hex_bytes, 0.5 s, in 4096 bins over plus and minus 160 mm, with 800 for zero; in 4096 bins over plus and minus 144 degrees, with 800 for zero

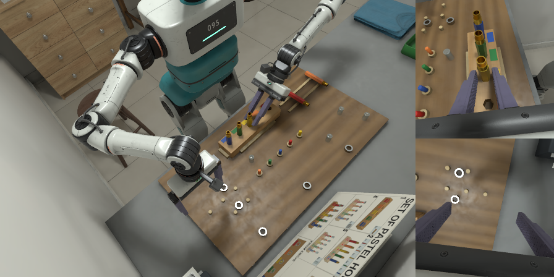R -126 796 302, 0 100 0, -74 0 -67, 128. L 44 884 619, -52 71 -47, -67 0 74, 29. Base. Camera 970, -11 84 53, 99 14 0

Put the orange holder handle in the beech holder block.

80080080080080080000056E79B3C57A87756DDC5B800800800
